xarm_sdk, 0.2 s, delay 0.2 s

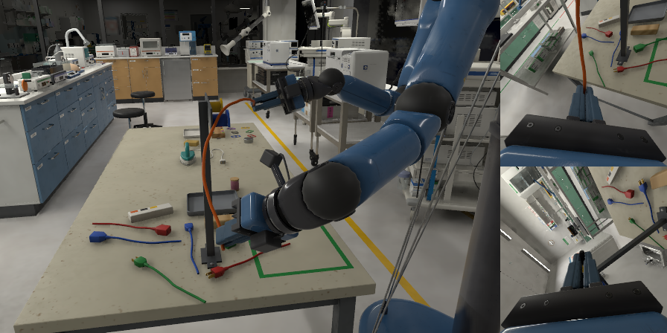R 572 197 352, 83 51 -23, -40 24 -89, 9. L 495 662 215, 78 -28 -57, -59 -63 -50, 5. Base. Camera 288 1199 539, 27 -90 -33, -96 -29 -1
right.set_servo_cartesian([571.6, 197.1, 351.8, -104.4, 23.8, -64.1])
right.set_gripper_position(77)
left.set_servo_cartesian([495.2, 661.6, 214.6, -138.5, -40.8, -73.3])
left.set_gripper_position(47)
base.move(0.0, 0.0, 0.0)

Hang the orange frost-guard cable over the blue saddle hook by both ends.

right.set_servo_cartesian([571.1, 217.9, 270.7, -113.7, 30.2, -67.0])
right.set_gripper_position(0)
left.set_servo_cartesian([499.8, 642.4, 197.0, -139.6, -40.1, -73.1])
left.set_gripper_position(3)
base.move(0.0, 0.1, 0.0)
